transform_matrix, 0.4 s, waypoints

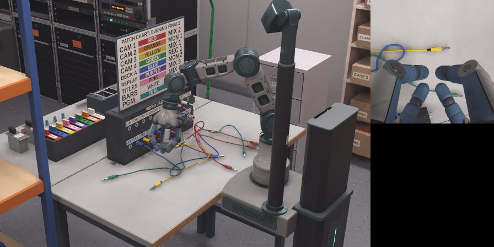R 443 181 995, -1 28 -96, 69 69 20, 22, tips 0 -21 157, 20 0 157, 0 20 157, -20 0 157. Base. Camera -863 1605 2016, 58 -69 -43, -77 -64 0
matrix: -0.722 0.692 -0.008 0.443 0.662 0.694 0.284 0.181 0.202 0.199 -0.959 0.995; gripper: 0.022; thumb: 0.000 -0.021 0.157; index: 0.020 0.000 0.157; middle: 0.000 0.020 0.157; ring: -0.020 0.000 0.157
base: 0.000 0.000 0.000

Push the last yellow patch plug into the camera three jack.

matrix: -0.729 0.684 -0.016 0.429 0.556 0.606 0.569 0.224 0.399 0.406 -0.822 0.911; thumb: 0.000 -0.021 0.158
base: 0.000 0.000 0.001
